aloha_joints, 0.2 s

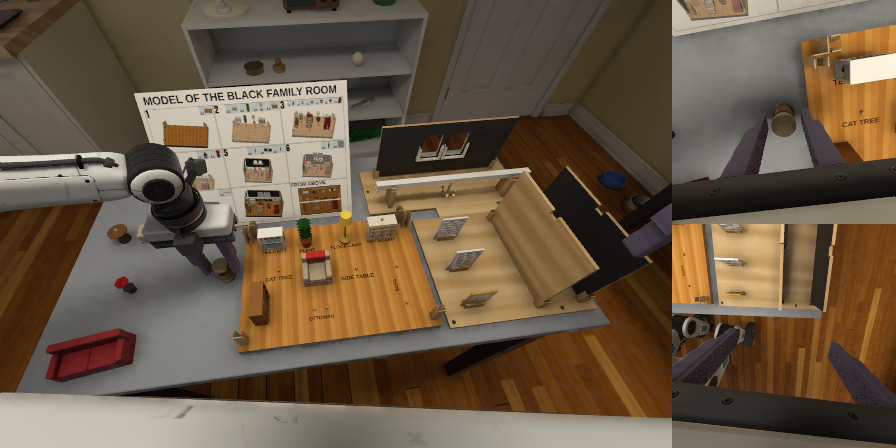R joints -6 97 25 118 -74 103 -151, 330 -410 288, 0 0 -100, 5 -100 0, 128. L joints 85 54 -108 112 79 -71 68, 404 245 45, 0 0 -100, 14 -99 0, 46. Torso joints 384. Base. Head 2 54. Camera 143 2 563, 59 2 -81, 3 -100 0
[1.483, 0.945, -1.880, 1.954, 1.374, -1.237, 1.192, 0.36, -0.108, 1.700, 0.437, 2.060, -1.294, 1.797, -2.637, 1.00, 0.384, 0.000, 0.000, 0.000, 0.033, 0.944]

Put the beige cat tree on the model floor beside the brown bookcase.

[1.484, 0.945, -1.879, 1.954, 1.374, -1.238, 1.192, 0.21, -0.108, 1.700, 0.437, 2.060, -1.294, 1.797, -2.637, 1.00, 0.384, 0.000, 0.000, 0.000, 0.034, 0.944]
